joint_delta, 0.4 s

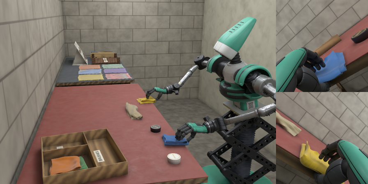R joints 55 91 -76 121 -43 -36 126, 553 -351 10, 67 3 -74, 74 2 67, 35, tips 15 24 124, 21 73 125, 4 75 125, -13 73 122, -28 75 109. L joints 65 91 -87 126 -37 -44 120, 538 342 10, 67 3 -74, -74 -3 -67, 36, tips 15 -22 124, 21 -72 125, 4 -73 125, -12 -72 121, -27 -74 109. Torso joints 159. Base. Camera 972 1583 641, -16 -95 -28, -99 16 0

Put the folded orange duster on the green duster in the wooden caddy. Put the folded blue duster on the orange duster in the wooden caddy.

R499509500510501498501491t500502501i500495500m500492500r500492500l500492500 L499508501509501499499489t500494500i500506500m500505500r500508500l500507500 B500500500
